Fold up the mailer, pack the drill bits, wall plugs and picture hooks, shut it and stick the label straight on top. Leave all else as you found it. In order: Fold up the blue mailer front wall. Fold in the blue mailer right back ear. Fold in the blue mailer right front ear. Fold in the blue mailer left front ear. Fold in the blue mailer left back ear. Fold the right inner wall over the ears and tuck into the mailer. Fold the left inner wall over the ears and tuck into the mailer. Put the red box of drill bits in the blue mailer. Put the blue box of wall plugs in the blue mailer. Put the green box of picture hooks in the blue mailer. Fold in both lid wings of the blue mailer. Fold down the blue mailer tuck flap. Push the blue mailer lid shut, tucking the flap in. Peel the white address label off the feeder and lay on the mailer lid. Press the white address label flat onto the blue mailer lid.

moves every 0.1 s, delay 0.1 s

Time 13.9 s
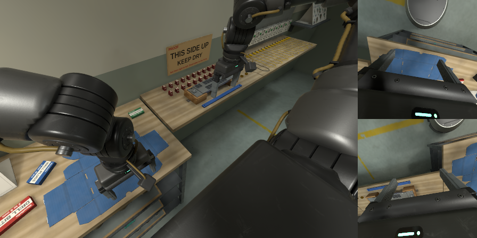C547 R543592373500600500421500439110e591503338 L465609289500600500421500439110e413511273 E462547

R501500500
hold
hold
hold
E503500
E521503
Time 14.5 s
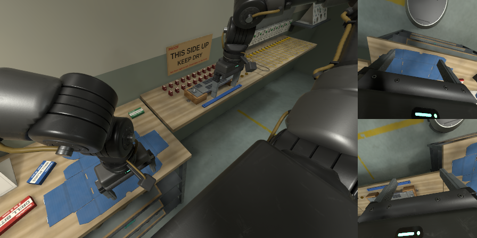C547 R543592373500600500421500439110e591503338 L465609289500600500421500439110e413511273 E462547

E552507
E585511
E608514
E613515
E599513
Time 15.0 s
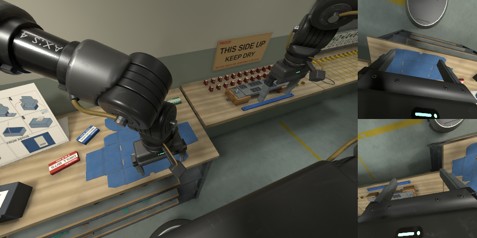C550 R592591347500600500404500471110e624502298 L489608296500600500404500471110e434510301 E483550

E568509
hold
hold
hold
hold
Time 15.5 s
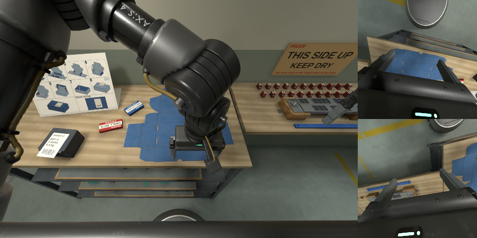C552 R622590315500600500400500500110e638501258 L508607296500600500400500501110e457509317 E500552

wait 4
R502501499
R504502497501499501500
R507504495501498502500
R509506492501498503500
R511508491502497504500e511512484
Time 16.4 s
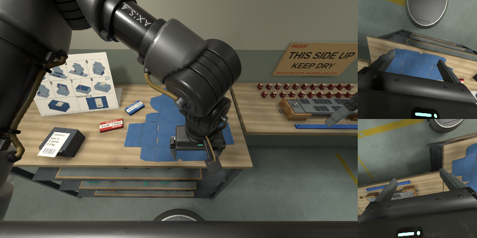C552 R623591313499600501400499499110e640503255 L509607296500600500400500501110e458509317 E500552

R511511489503496505500e512514481
R510514489503495505500
R508518488503494506500
R506523488504493507500
R503527488504491508500
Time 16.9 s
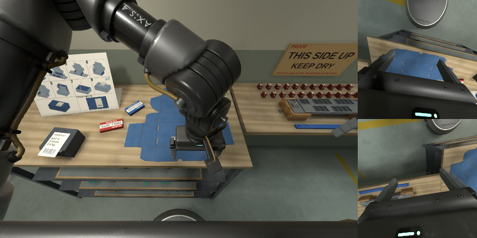C552 R628597308490599505401490492110e647512246 L509607296500600500400500501110e458510317 E500552

R498531490505488509500
R491534493505486509500
R483536497506484510500e512545491
R475537500507482510500e510551497
R467538504508479510500e508554503
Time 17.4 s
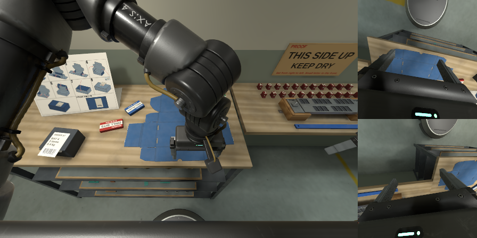C552 R626613304472596509408476469110e654532238 L509607296500600500400500501110e457509317 E500552

R460538508509476510500e505552513
R453535512510473510500e500552519
R445531516512471509500e497549529
R440527518513469508500e492544536
R437521519514466507500e488537542
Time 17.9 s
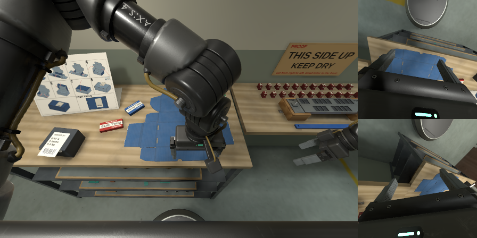C552 R605631308452587508435471430110e655558245 L509607296500600500400500501110e457509317 E500552

R436517518515464506500e484531548
R436512517516464504500e480524553
R438508516516463502500e476515557
R443504514517462500500e473507557
R448502513518461498500e471497557
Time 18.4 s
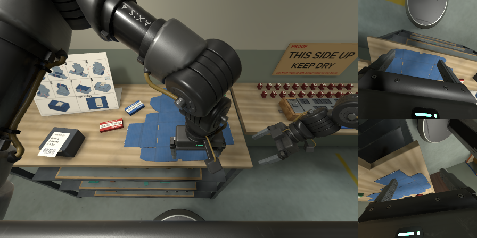C552 R573640318443582496492490401110e647573270 L509607296500600500400500501110e457509317 E500552

R455500511517462497500e469488555
R462498510517462495500e467480553
R470497510516464493500e467475547
R478496510516465492500e466471543
R485495511515467491500e466469538
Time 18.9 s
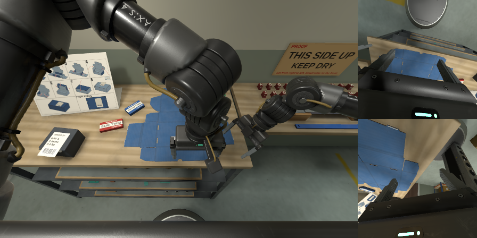C552 R551640324455588486556516419110e631566298 L509607296500600500400500501110e458509317 E500552

R491494511513469490500e467467532
R496494512512472489500e469465527 Le500499500
R501493513511474489500e471465522
R504492514510477489500e474467517
R506491514509480490500e475469513
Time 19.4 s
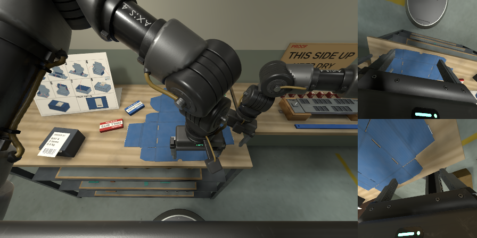C552 R548637330478597489592517464110e615550313 L509607296500600500400500501110e458509316 E500552

R508491513507483491500e479471509
R508492512506485491500e480475508
R507493509505488492500e483481506
R505494508504491494500e487484504
R504496505503495496500e494488501
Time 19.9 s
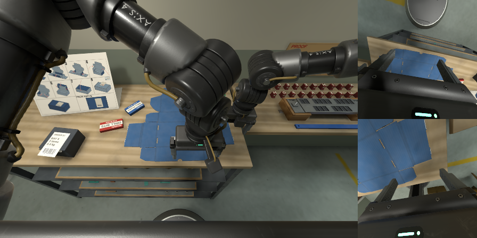C552 R551633336496600498600504494110e605537318 L509607296500600500400500501110e458509317 E500552

R503497503501497498500
hold
R500500500500500500500
hold
hold
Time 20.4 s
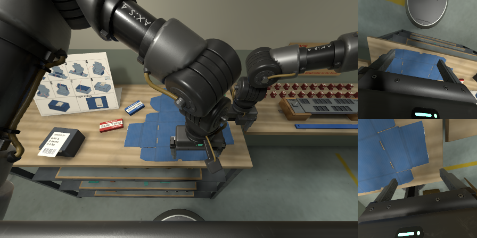C552 R552632338500600500600500499110e602533319 L509607296500600500400500501110e458509316 E500552

R495502505500500501492 L496507505500480499500
R490505510500500503483 L491514510500460499500
R487507514500500504500 L488518514499449499500
R487507514500499504481 L488518515499448499500
R487506514500499504500 L489519514499447499500
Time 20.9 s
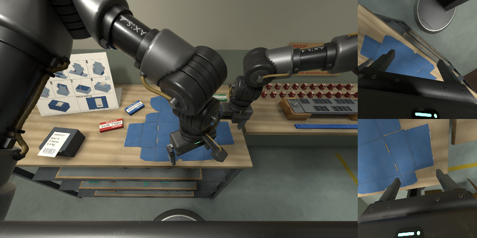C552 R549634342496600500600504499086e601535320 L505612300501600500414501450110e454514320 E500552

R488506512500500504492 L490518512499448499500
R488506512500500504500 L490518512499448499500
R487506513500500504492 L490518513499448499500e485518509
R487506514500500504500 L489518514498448499500e484518508
R488506514500500504491 L488517514497448500500e484518507
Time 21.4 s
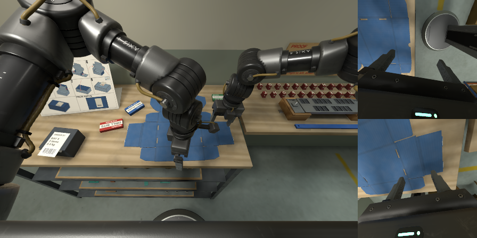C552 R542637348489599499599511500068e598539322 L500622307503600499487500401110e447525326 E500552

R487506513501500504500 L488518513497448500500
R487507513501499504492 L489518513498448500497
R488506513500499504500 L490518513498448500500
R488506513500500504491 L489518513497448500496
R488506513500500504500 L489518513497448500500
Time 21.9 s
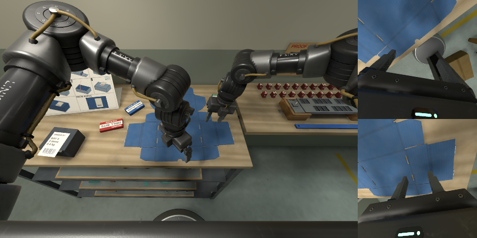C552 R536640355482598499598518501045e594544324 L495631314505600498570495429106e439535329 E500552

R487506513500500504492 L489517513496449501500e485519503
R487506513500500504500 L489518513496448501500e485519502
R488506513500500503491 L489518513496448501500e486518501
R488506513501500503500 L489518513496448501500e485521500
R487505514501500504492 L489517513496448502500
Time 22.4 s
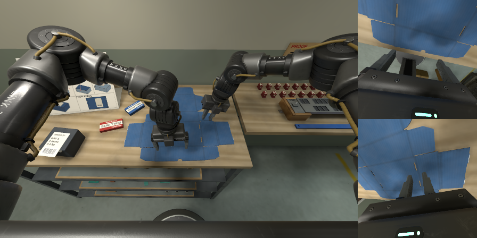C552 R530643362476597499597524501025e589548326 L489640320506600496599494512106e430546331 E500552

R488507513500499504500 L489518513496448502500
R487506513500499504492 L490517513496448502500
R488507513500500504500 L489518512496449502500
R488506513500500504492 L489518513496449503497
R488506513500500504500 L489518514495448503497e489518497
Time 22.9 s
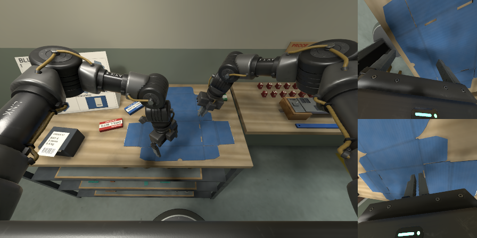C552 R524646369470595499595530501002e584552327 L484648327507600495552501585106e423556330 E500552

R488505512500500504500 L490517512495451503500e492517497
R492503508 L493511507497469502500e495510498
hold
R500500500501500500500 L500499501501498500500
hold
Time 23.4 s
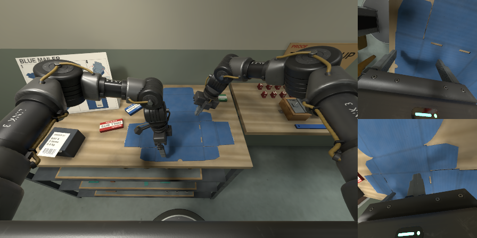C552 R520649373466594499594534502000e579556328 L480655331507599493499507600103e420564329 E500552

hold
L500500500500500500500
hold
R500499500
hold
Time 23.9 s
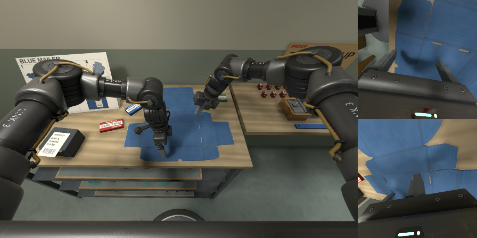C552 R520649373466594499594534502000e579556328 L481655331507600493498507600103e420564329 E500552

hold
hold
L500502500
L499505500
L499506499
L499506499
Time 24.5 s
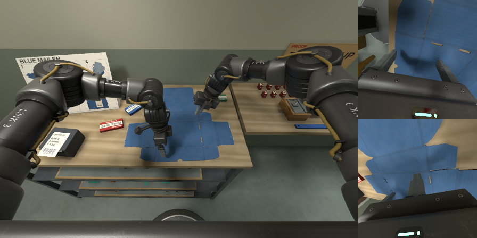C552 R520649373466594499594534502000e579556328 L480655331507600493499507600103e420564329 E500552

L500506499
L500506500
L500506500
L500506500
L500506499
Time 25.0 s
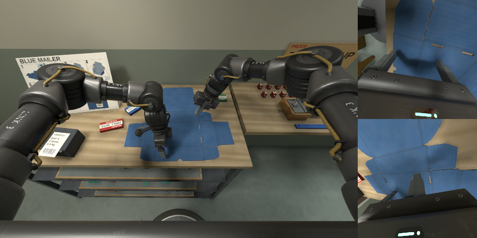C552 R520649373466594499594534502000e579556328 L480659331507600493499507600103e420567329 E500552

L500506499
L500506500
L500499500
hold
hold
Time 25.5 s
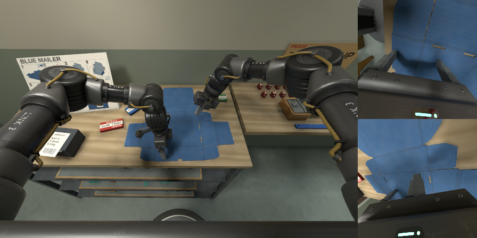C552 R520648373466594500594534502000e579556329 L480660331507600494499506600103e420568329 E500552

hold
hold
hold
L500503500
L500505498
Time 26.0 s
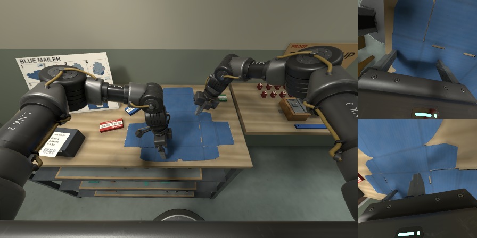C552 R520648373466594499594534502000e579556328 L480660331507600493499507600103e420568329 E500552

L500504488
L499504477
L499504469
L499503467
L499503467
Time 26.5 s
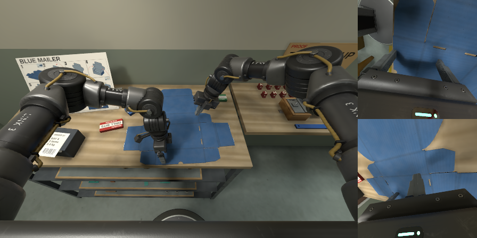C552 R520649373466594499594534502000e579556328 L480660325507600496498504600104e419569328 E500552

L500503470
L500503479
L500503489
hold
hold
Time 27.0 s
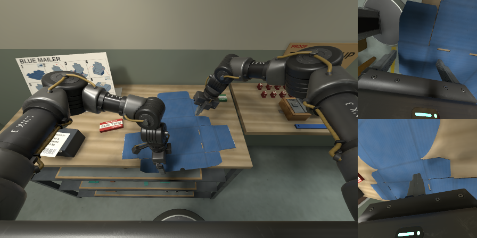C552 R520649373466594499594534502000e579556328 L480660315507600496499504600104e419571328 E500552

hold
R493504501500499496521 L498499493504496498500e499493501
R487508501501498492540 L496496489510493497500e499488503
R481510501501498489540 L497498493514494494500e497493502
R482511501501498489540 L499502499515497491500
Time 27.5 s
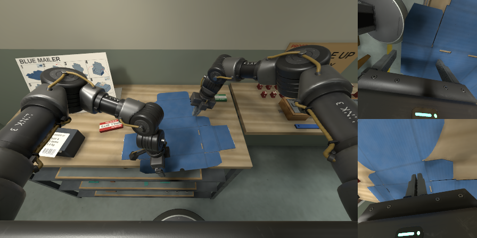C552 R516651373472596499596528504011e573556329 L479660312510599505493495600103e419569328 E500552

R482511502501497489540 L501507504516500490500
R484512502501497489540 L502508505515501491500
R483511502501498489539 L502505504510501494500
R483511501501498490539
R485511500501498491500
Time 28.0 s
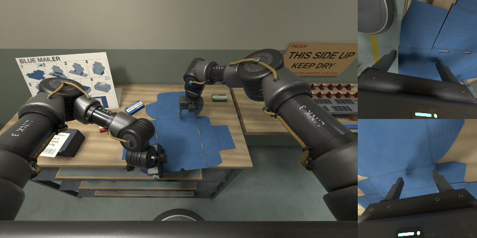C552 R508656374491600500599509508083e550559329 L480662313523593527490474596103e414576326 E500552

R488512501501498492500e456520487
R493512501e469520489
R497512500e485516493
R501508500e496508498 L499496504
R500505500500500500500e498504499 L499491507500500500497
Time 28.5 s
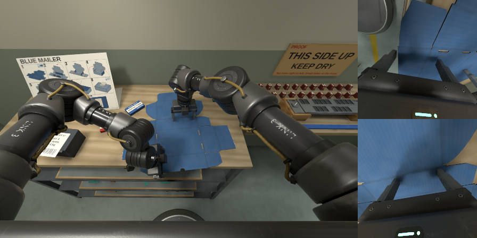C552 R504661375500600500600500510100e533567324 L480662314523593527490474596103e414576326 E500552

L499486508499500500500
L500482504498500500484
L500470505497500500500
L501459507496499499481
L501454510496499499500
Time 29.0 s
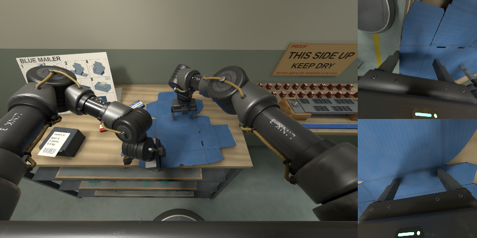C552 R504661375500600501600500509100e532567324 L479651315523594523491478597080e413568328 E500552

L501453515497499499477
L500456519497499499500e490457499
R500506497 L500459525499499499476e488460496
L500465527
L499470531502499500478
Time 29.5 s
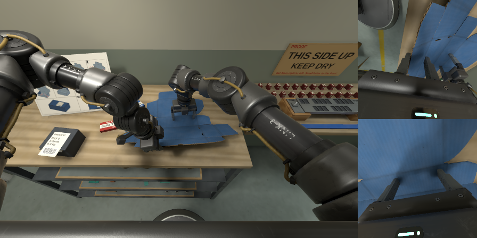C552 R504661376500600501600500510100e532567324 L479630322525595518491484598032e408546328 E500552

L499474536
L499478541503500501482
L498484539
L498489533500500500500
L498494529495499499500
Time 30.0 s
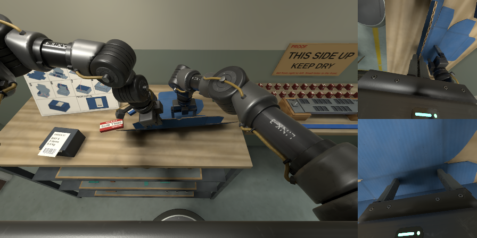C552 R504661375500600501600500510100e532567324 L478618339524595520491481598003e404537326 E500552

L499498525492498499500
L499501519492498499500
L499503514494499499500
L500505509
hold
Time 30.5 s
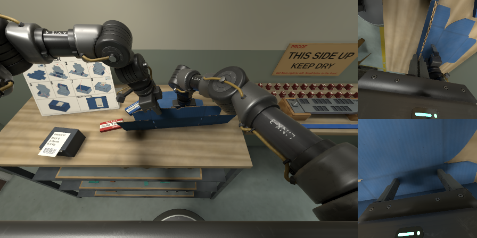C552 R504661376500600501600500510100e532567325 L477614347525596509491493599003e403536326 E500552

hold
R509506499498500507467 L499502511496499499500
R517505501497500514460 L498497519493500499500
R525505504497501518460 L497497524494500499500e506495501
R525507506497501519460 L498499524
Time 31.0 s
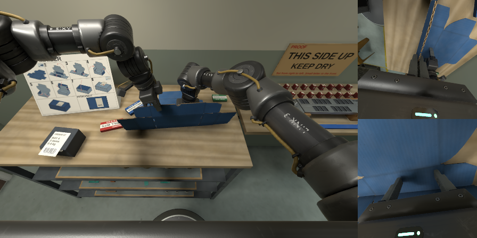C552 R507660376489599500599511510074e542565328 L477613352526597503492499600003e405536326 E500552

R525507507497501520460 L498500525498499500500
R525504508498501519460 L498502524497499500500
R531493510499503512470 L498503519
R540482511498505505500 L499504511501499500500
R544478509497508502500 L499504506
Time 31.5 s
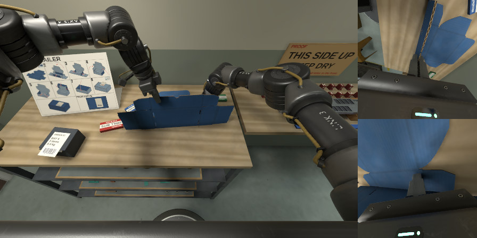C552 R520658378463593497593537506000e569567328 L476612361526596498492504600003e408535326 E500552

R549483507495511501500 L499504505500499500500
R551489507494514500500 L499504507
R552492509493515500500 L500505508499500500500
R551494509493515500500 L500505508499500500500
R551493509493515500500 L499505507499500500500
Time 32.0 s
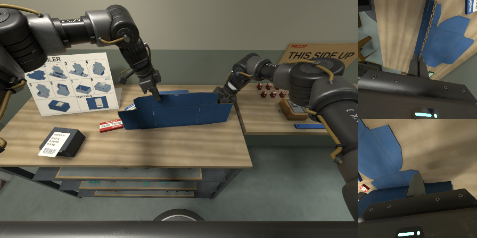C552 R545651382461592497591537482000e584562327 L476612364526596498492505600003e410535327 E500552

R552492508493516500500 L499505507499500500500
R552493508493516500500 L499506508499500500500
R552494508493515501500 L499506508499500500500
R547494508494514500500 L499507510498500500500
R530495507497513500500 L498511519496500500500
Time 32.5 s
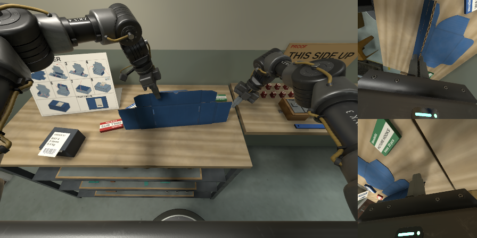C552 R572648386459591496582535454000e587563326 L475613368527596494492508599003e414535328 E500552

R511499504499512500500 L497516528493500500500
R501502503500512500500 L497519531492500500500
R499502503500511500500 L497522528492499500500e568522503
R499501503500511500500 L498520522494499500500e555523500
R499500502500510500500 L499517513e535522498
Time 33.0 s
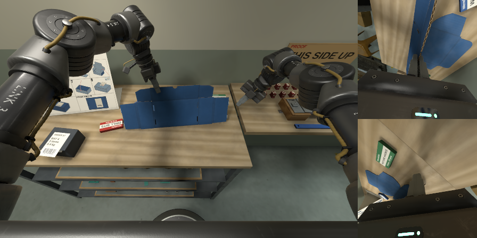C552 R577647387459591504570534438000e590564325 L474617381529594483492521598003e437539330 E500552

R499499502500509500500 L500511498500500502500e502505500
R498499501500507500500 L501505484503501502500e468488501
R499500501500506500500 L502497477505501502500
R499499501501506500500 L502493475507501502500
R500500501501507500500 L503492470509501501500
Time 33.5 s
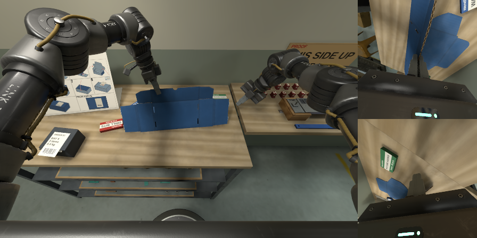C552 R577647388460591510561534429000e598564322 L475617377527595485491518598003e434539330 E500552

R500500502500508501500 L504492463510501501500
R500500502500509501500 L504494456510501500500
R500500502501511501500 L505499452509501500500
R497500499500512501500 L505505450506501500500e471504493
R489498493497512502500 L504512451e479506495
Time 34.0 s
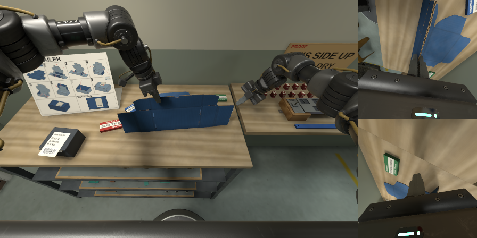C552 R577647389461591517548536420000e605566318 L477612358525597502491500600003e409535327 E500552

R481497488494512502500 L504519453
R478497485493513502500 L503526456
R478497485493513503500 L503534459
R479497486493513503500 L501542463499503500500
R479498486493512503500 L500546466499505500500
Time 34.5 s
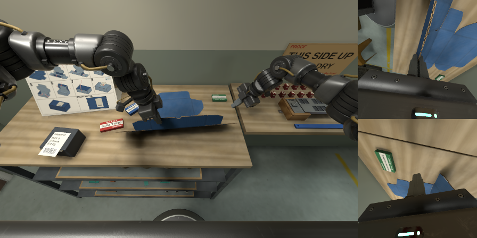C552 R567644382462591517527529408000e612569314 L478620336526597503492499600003e402540326 E500552

R478496485494512503500 L500544467499506500500
R479495483494512503500 L500545469499505500500
R479494483494513503500 L500546474499504500500
R479495483493513503500 L499543481498503500500
R478496484493513503500 L499531491498502500500
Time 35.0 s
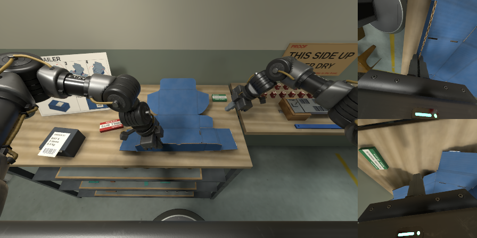C552 R557642374461591516505519402000e614572311 L478643322526597501500499600003e402557326 E500552

R482497487494510503500 L499517497
R490498493
L500502499
R500500500500500500500
R500501500
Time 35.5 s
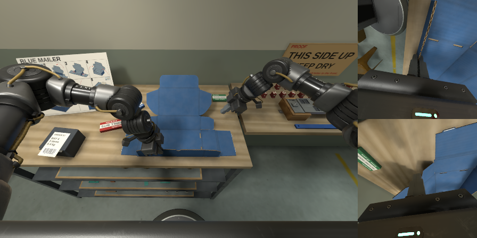C552 R551641369460590515493513401000e614574311 L478649320526597500501499600003e402564326 E500552

hold
R499502501
R493516504
R485533508
R481542507
